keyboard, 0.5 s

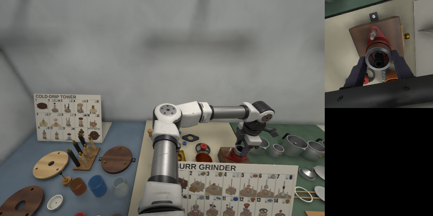R 369 551 416, 0 100 1, -4 1 -100, 49. Base. Camera 1473, 0 60 80, 100 0 0

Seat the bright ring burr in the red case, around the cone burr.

> a1 f19 w1 x10
